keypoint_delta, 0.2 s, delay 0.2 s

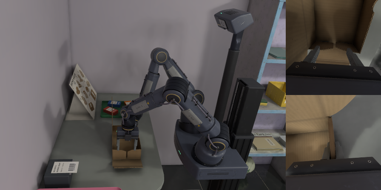R -70 884 1300, -55 84 -6, -10 0 100, 10. L -29 829 1076, -2 100 0, 99 2 11, 78. Base. Camera 908, 3 43 90, 100 -7 0

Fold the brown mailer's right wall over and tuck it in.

R500518499497498504498498495 L501511500508498499499501499 B500500500
